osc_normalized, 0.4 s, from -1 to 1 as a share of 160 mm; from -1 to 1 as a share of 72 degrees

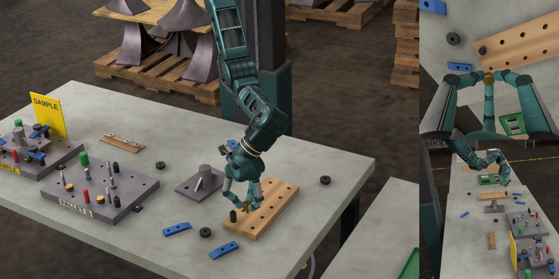R 450 314 100, 1 0 -100, -65 76 0, 18, tips 0 -18 151, 14 8 151, -15 9 151. Base. Camera 1520 1020 1080, -68 -51 -52, -56 82 -8

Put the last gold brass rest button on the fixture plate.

[0.036, -0.543, 0.053, 0.004, -0.002, -0.130, 0.96, 0.000, 0.013, 0.000, -0.012, -0.006, -0.006, 0.013, -0.006, 0.000, 0.000, 0.000, 0.000]
